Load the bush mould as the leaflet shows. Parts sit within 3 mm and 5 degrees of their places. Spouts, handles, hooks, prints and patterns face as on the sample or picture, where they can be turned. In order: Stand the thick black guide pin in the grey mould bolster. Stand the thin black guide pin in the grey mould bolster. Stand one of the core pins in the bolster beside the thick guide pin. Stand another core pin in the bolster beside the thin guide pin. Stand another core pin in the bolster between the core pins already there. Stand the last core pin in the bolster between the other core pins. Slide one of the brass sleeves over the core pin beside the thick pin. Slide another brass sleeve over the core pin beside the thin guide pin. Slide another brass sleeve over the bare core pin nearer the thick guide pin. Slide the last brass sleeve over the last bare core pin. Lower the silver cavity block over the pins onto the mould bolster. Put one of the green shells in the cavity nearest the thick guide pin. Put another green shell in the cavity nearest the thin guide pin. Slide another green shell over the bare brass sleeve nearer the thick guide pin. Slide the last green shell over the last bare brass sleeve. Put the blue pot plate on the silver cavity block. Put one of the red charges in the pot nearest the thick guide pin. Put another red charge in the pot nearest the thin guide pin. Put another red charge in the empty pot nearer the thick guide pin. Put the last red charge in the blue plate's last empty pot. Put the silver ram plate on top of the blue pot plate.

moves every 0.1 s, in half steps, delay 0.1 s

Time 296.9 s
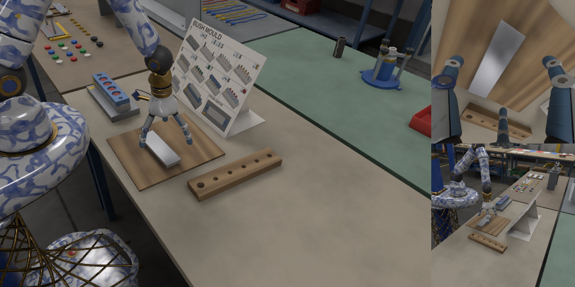C540 R468658448500600501579500561142t500418647i570541647m429541646e423528452

R501536494498502499500t500508500i491495500m510494500
R501538494t500506500i496498500m504498500
R501530498500500500500t500505500i496498500m504498500
R498520499t500497500
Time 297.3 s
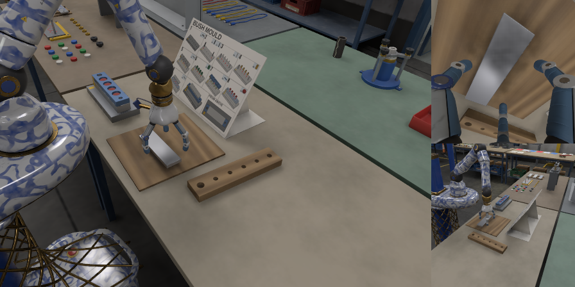C540 R468665446500600499580500560116t500434647i558533647m443533647e428532453

Rt500499501i492495501m508495501
Rt500501499i499499500m501499500
Rt500502499i498499500m502499500
Rt500506500i494497500m505497500
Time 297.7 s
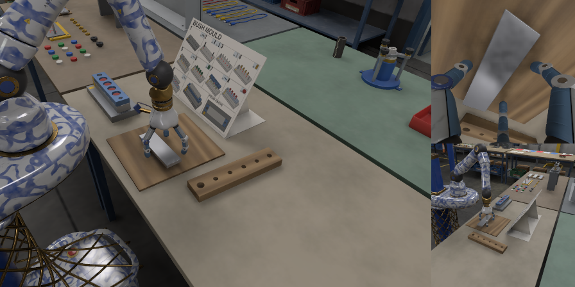C540 R468668446500600499580500561108t500435647i553530647m447530647e430533453

Rt500504500i497498500m503498500
Rt500505500i497498500m503498500
Rt500504499i497498499m503498499
hold
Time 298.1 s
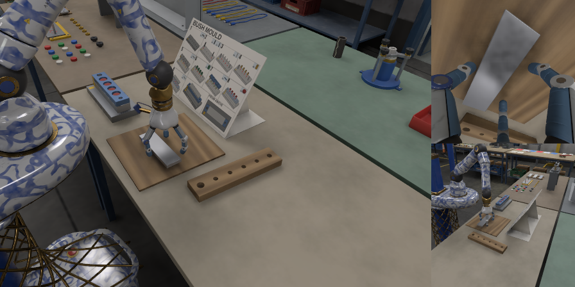C540 R468668446500600500580500561099t500440647i549528647m451528647e430533453

Rt500503500i496498500m504498500
Rt500504500i495497500m505497500
Rt500504500
Rt500499500i496498500m504498500
Ri496498500m504498500
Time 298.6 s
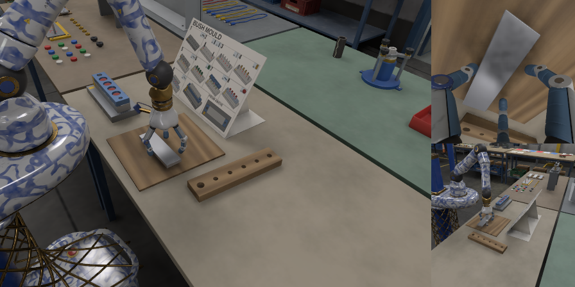C540 R468668446500600500580500561088t500444646i543525647m457525646e430533453

Ri496497500m504498500
Ri496497500m504498500
Ri496497500m504497500
Ri496498500m504497500
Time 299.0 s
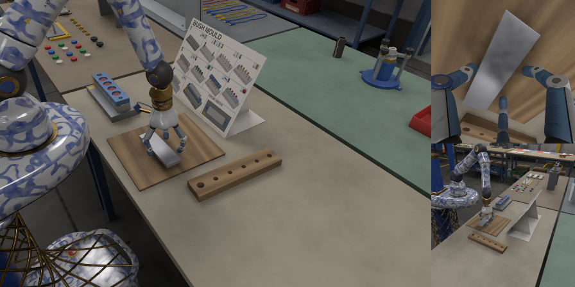C540 R468668446500600500580500561082t500443646i539522647m461523646e430533453

Ri495498500m504497500
Ri495498500m504498500
Ri496498500m504498500
Ri496497500m504498500
